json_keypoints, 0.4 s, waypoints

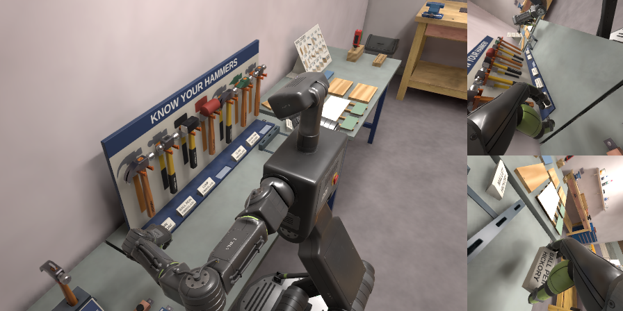R 209 -640 86, -39 2 -92, -8 -100 1, 96, tips 15 -8 124, 21 105 124, 4 103 125, -13 98 121, -28 98 105. L 357 371 200, 34 0 -94, 0 100 0, 29, tips 15 -25 124, 24 -69 125, 6 -69 125, -9 -40 66, -21 -39 59. Base. Camera -265 850 1186, 43 -66 -62, -85 -53 -2
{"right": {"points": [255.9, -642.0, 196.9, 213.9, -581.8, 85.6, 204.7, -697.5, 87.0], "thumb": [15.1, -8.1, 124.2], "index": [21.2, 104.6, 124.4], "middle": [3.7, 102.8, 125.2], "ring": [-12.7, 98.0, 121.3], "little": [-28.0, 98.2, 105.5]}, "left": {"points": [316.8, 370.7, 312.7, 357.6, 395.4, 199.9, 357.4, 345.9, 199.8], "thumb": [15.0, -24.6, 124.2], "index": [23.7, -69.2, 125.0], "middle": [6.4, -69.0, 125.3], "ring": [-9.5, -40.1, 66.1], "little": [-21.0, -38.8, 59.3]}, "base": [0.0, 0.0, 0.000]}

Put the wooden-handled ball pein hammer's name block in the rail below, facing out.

{"right": {"points": [278.4, -591.9, 219.2, 219.3, -560.6, 107.3, 253.8, -656.8, 108.7], "thumb": [15.8, 17.6, 127.8], "index": [20.3, 87.5, 128.3], "middle": [3.7, 95.9, 125.6], "ring": [-12.8, 97.8, 121.4], "little": [-27.9, 98.1, 105.5]}, "left": {"points": [316.7, 370.8, 313.1, 357.5, 395.3, 200.2, 357.3, 346.0, 200.2], "thumb": [15.1, -24.0, 124.2], "middle": [6.4, -69.5, 125.3], "ring": [-9.5, -40.0, 66.0], "little": [-21.2, -38.9, 59.4]}, "base": [-0.2, -0.3, 0.000]}
